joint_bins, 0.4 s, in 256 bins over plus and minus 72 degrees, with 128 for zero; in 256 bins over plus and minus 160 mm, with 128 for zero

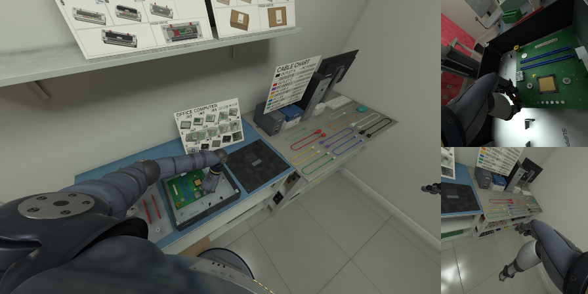R joints 82 102 -73 129 -101 64 -149, 409 -410 433, 0 0 -100, 100 0 0, 96, tips 15 -12 123, 21 106 124, 4 106 125, -13 107 122, -28 104 102. L joints 39 28 -67 72 63 -100 -153, 421 212 43, 12 -3 -99, 96 -24 12, 10, tips 16 -34 123, 24 -58 124, 6 -59 124, -10 -43 56, -22 -42 51. Torso joints 880. Base. Camera 123 29 787, 60 24 -76, 37 -93 0

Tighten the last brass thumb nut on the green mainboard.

128 128 128 128 128 128 128 255 128 128 128 128 128 128 128 128 128 128 128 128 128 128 128 128 128 129 127 129 128 130 0 128 146 135 130 119 131 128 119 132 128 128 128 128 128 128 128 128 128 128
